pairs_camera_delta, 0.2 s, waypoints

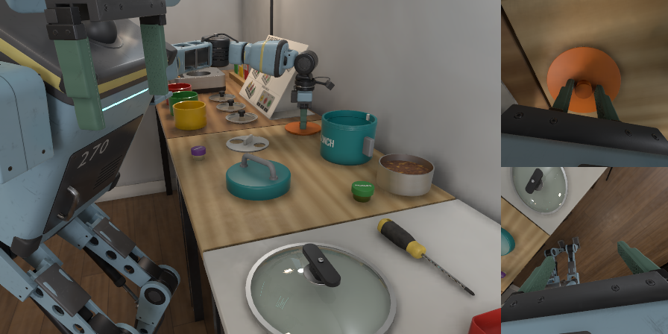R -120 -69 362, 2 90 43, -26 42 -87, 110. L 183 -152 1283, 1 90 43, -13 43 -89, 37. Base. Camera 438, -2 -90 -43

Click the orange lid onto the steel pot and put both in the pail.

R: position x=-1 y=+0 z=+0 rotation rx=-0.1 ry=+0.0 rz=+0.0 | L: position x=+0 y=-4 z=-2 grip=-37 | base forward=+0 left=+0 turn_left=+0.0
